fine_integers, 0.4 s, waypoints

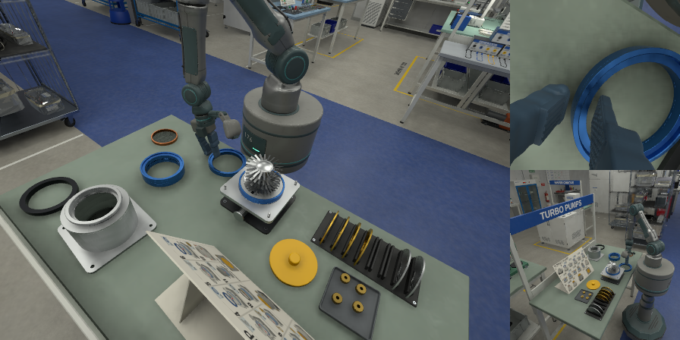R 329 -36 28, -10 27 -96, -32 90 29, 26. Base. Camera 740 572 647, -53 -49 -69, -74 66 10
32914,-3612,2785,5127,-30111,-4447,2599,0,0,0

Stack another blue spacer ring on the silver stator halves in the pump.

32765,-3479,1385,5155,-30185,-4453,2600,76,-2,0
